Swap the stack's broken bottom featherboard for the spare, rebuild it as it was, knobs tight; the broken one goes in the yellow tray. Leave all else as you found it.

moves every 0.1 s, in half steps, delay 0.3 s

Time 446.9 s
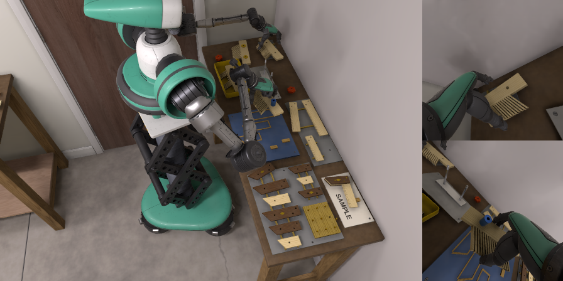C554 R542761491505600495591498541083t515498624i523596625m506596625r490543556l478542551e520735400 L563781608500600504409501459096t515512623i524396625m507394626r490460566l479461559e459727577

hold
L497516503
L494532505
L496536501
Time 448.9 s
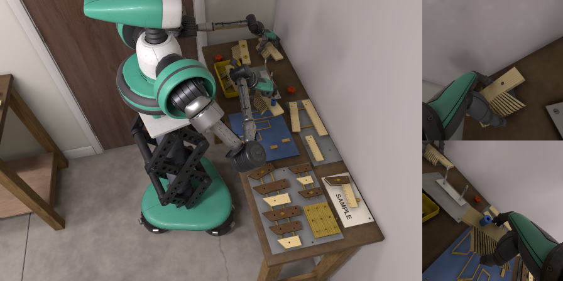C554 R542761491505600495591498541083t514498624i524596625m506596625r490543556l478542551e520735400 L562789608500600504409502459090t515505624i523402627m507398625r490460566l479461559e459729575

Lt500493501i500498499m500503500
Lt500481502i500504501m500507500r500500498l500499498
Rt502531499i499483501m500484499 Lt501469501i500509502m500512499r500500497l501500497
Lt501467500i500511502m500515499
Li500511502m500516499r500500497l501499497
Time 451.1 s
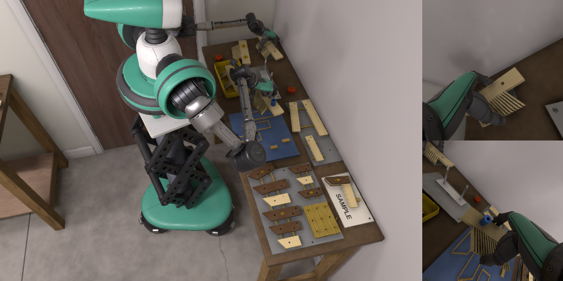C554 R542761492505600495591498541083t515498624i524596625m506596625r490543556l478542551e520735400 L562786608500600504409501459084t515502625i523403627m506405625r490457556l478459551e458729576

L484444422500508500500
L483452411498508499500
L482458402497508501500
L481464400497510501500
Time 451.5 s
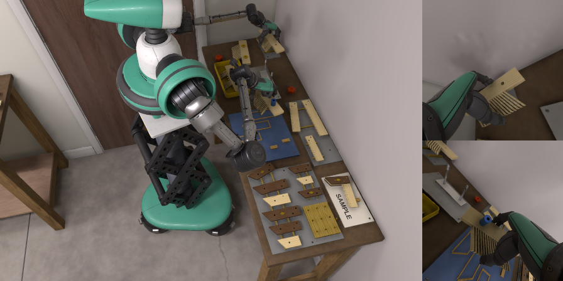C554 R542761492505600495591498541083t515498624i524596625m506596625r490543556l478542551e520735400 L561771603500600505408502460084t515502625i523403627m506405625r490457556l478459551e454727580

Rt503531499 L481472398498510499500
L479478397498510499500
L480482395499510502500
L481488398499510502500
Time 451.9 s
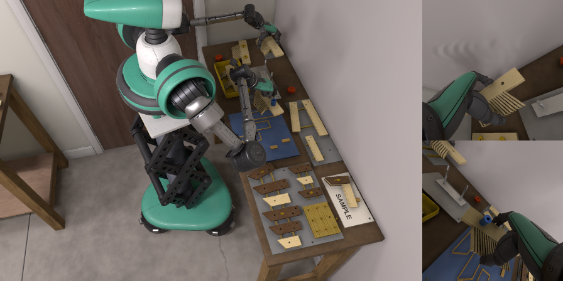C554 R542761491505600495591498541083t515498624i524596625m506596625r490543556l478542551e520735400 L557762583501600504406502466084t515502625i523403627m506405625r490457556l478459551e450729581

L482496402498510499500e507510485
L483502411498510499500
L487514440
L494524467
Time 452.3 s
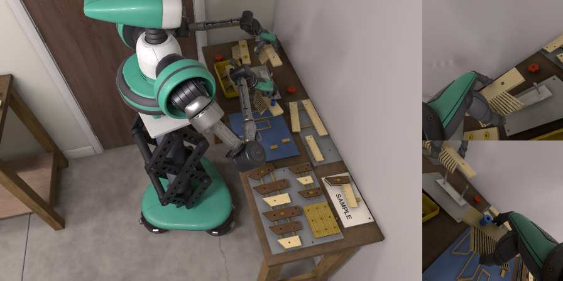C554 R542761491505600495591498541083t516498624i524596625m506596625r490543556l478542551e520735400 L553759562501600504404502472084t515502625i523403627m506405625r490457556l478459551e450732578

L498520487
L499512496500502500500
Rt500531499
R500498500
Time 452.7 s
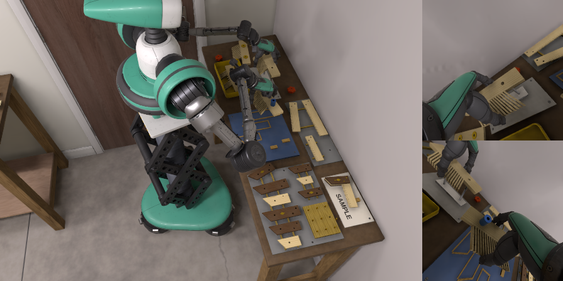C554 R542761491505600495591498541083t516498624i524596625m506596625r490543556l478542551e520735399 L551761548502600503403502477084t515502625i523403627m506405625r490457556l478459551e451735575

hold
hold
L501500503498500499500
L501500503496500499500
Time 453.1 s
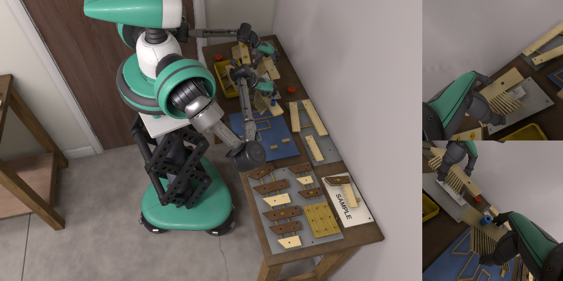C554 R542761491505600495591498541083t516498624i524596625m506596625r490543556l478542551e520735400 L551763547502600503403502477084t515502625i523403627m506405625r490457556l478459551e450735575

L500502500
L500504500
L500506500
L500506500
